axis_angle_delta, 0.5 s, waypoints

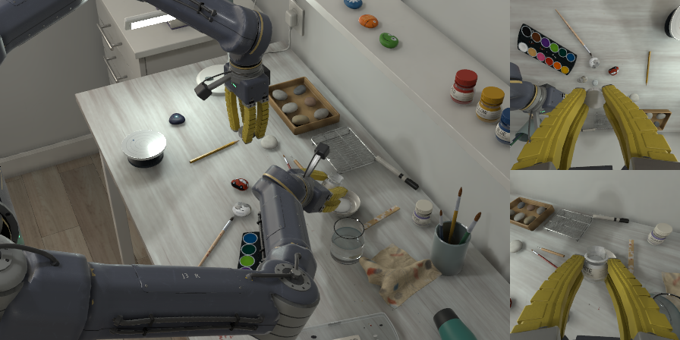R 746 139 80, 72 38 -58, 36 -92 -14, 34. L 590 231 230, 0 0 -100, -13 99 0, 23. Camera 128 -846 1168, 30 68 -67, 91 -41 -1

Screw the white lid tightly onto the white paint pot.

right position: 1.0 0.1 -2.0; rotation: -0.18 0.98 0.00 11.1; gripper: 2.4
left position: 0.0 0.0 0.0; gripper: 0.3
